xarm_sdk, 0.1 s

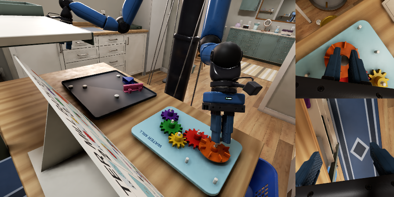R 489 -489 121, 17 -9 -98, -10 -99 7, 94. L 554 490 86, 38 35 -86, 67 -74 0, 19. Camera 938 516 377, -69 -51 -51, -64 76 9
right.set_servo_cartesian([488.6, -489.1, 121.1, 175.9, -10.0, -4.9])
right.set_gripper_position(850)
left.set_servo_cartesian([553.8, 489.7, 85.9, 179.9, -31.2, 42.3])
left.set_gripper_position(170)

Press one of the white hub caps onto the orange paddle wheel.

left.set_servo_cartesian([554.0, 489.1, 86.4, 179.9, -31.2, 42.3])
left.set_gripper_position(0)
